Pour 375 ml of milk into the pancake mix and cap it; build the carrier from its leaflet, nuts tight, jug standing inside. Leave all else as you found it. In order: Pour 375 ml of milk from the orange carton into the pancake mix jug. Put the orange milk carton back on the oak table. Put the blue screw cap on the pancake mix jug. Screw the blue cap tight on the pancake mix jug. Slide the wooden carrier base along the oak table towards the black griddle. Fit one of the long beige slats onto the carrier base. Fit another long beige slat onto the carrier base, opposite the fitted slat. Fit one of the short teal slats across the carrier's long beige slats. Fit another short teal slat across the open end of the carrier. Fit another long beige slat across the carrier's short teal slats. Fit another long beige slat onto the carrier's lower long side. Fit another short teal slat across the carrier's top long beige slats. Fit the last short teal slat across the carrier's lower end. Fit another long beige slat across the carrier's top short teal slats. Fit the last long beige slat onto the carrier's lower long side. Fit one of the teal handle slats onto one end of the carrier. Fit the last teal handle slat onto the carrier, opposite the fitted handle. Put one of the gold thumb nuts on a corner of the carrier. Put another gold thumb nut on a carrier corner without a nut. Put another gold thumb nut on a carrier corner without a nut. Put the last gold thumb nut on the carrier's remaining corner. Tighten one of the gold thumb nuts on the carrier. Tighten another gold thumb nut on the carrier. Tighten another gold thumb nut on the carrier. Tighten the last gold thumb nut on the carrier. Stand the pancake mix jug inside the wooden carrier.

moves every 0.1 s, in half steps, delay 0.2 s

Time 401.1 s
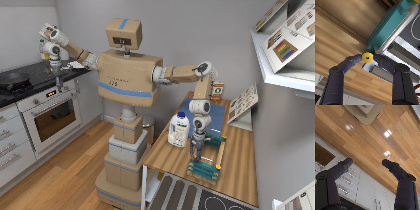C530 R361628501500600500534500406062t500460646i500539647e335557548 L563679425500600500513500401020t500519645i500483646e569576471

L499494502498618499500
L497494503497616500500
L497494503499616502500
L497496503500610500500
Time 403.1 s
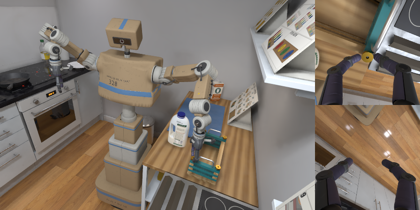C530 R361628501500600500534500406062t500460646i500539647e335557548 L563679425500600500501500400027t500522645i500478646e568575471

L499496504500500500500
hold
L500496503500494500500t500495500i500505500
L499498502500462500500
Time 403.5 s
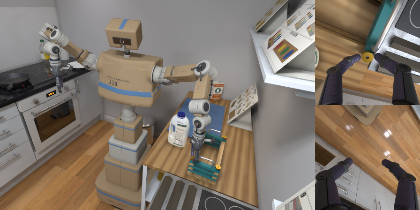C530 R361628501500600500534500406062t500460646i500539647e335557548 L563679425500600500501500400029t500523646i500478646e568575471

L499498502500434500500t500495500
L499498504500446500500t500498499
L500496503500484500500t500494498i500509497e506508500
L500496503500544500500t500489495i500515494
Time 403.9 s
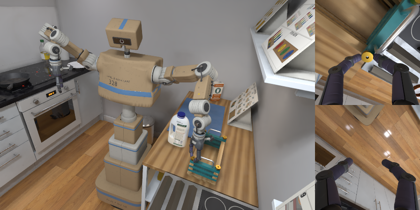C530 R361628501500600500534500406062t500460646i500539647e335557548 L563679425500600500531500405022t500519647i500481647e569576471

L500496503500590500500t500488495i500517493
L499496504498614499500t500487495i500517493
L499494504498618499500t500488496
L499494504500618500500
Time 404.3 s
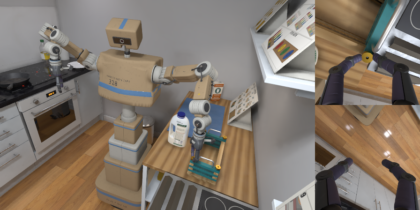C530 R361628501500600500534500406062t500460646i500539647e334557548 L563679425500600500494500400019t500518645i500482646e569576471

L499494502500618500500
L499496502500618500500
L500494503499608502500
L500494503499570502500
